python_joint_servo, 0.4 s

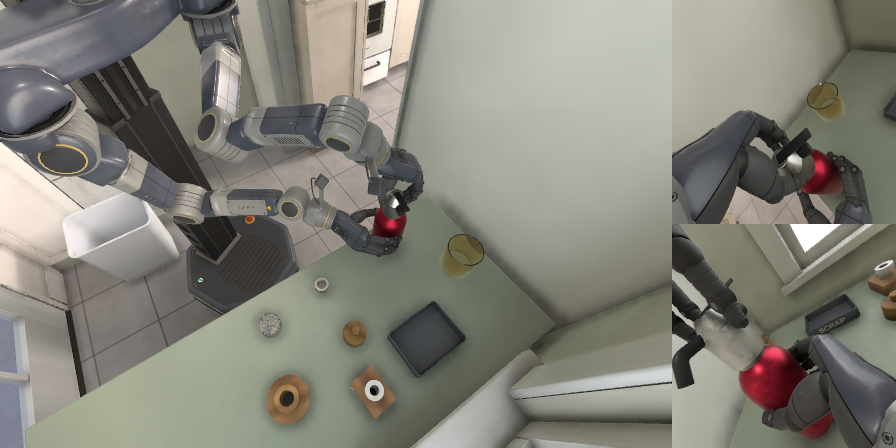R joints -55 25 34 78 -42 -24 108, 634 62 88, 64 71 -28, 74 -67 0, 67, tips 16 5 125, 21 87 126, 4 88 125, -12 87 122, -27 83 109. L joints -48 79 54 58 -83 -84 37, 635 64 199, 0 1 -100, -76 -65 0, 38, tips 21 -18 125, 22 -72 126, 4 -70 125, -10 -43 56, -22 -42 51. Torso joints 548. Camera 717 -346 736, -26 46 -85, 88 48 -1
right.servo_j([-0.952, 0.434, 0.595, 1.356, -0.724, -0.415, 1.884])
right.gripper.move(0.067)
right.move_thumb(0.016, 0.005, 0.125)
right.move_index(0.021, 0.087, 0.126)
right.move_middle(0.004, 0.088, 0.125)
right.move_ring(-0.012, 0.087, 0.122)
right.move_little(-0.027, 0.083, 0.109)
left.servo_j([-0.836, 1.386, 0.945, 1.007, -1.457, -1.459, 0.649])
left.gripper.move(0.038)
left.move_thumb(0.021, -0.018, 0.125)
left.move_index(0.022, -0.072, 0.126)
left.move_middle(0.004, -0.070, 0.125)
left.move_ring(-0.010, -0.043, 0.056)
left.move_little(-0.022, -0.042, 0.051)
torso.move(0.548)

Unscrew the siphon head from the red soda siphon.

right.servo_j([-0.953, 0.435, 0.597, 1.355, -0.725, -0.415, 1.887])
right.gripper.move(0.052)
right.move_thumb(0.018, 0.053, 0.114)
right.move_index(0.020, 0.059, 0.122)
right.move_middle(0.004, 0.073, 0.122)
right.move_ring(-0.012, 0.079, 0.122)
left.servo_j([-0.837, 1.386, 0.945, 1.007, -1.456, -1.459, 0.648])
left.gripper.move(0.039)
left.move_thumb(0.022, -0.016, 0.125)
left.move_index(0.022, -0.073, 0.126)
left.move_middle(0.004, -0.072, 0.125)
left.move_ring(-0.010, -0.042, 0.056)
left.move_little(-0.021, -0.041, 0.051)
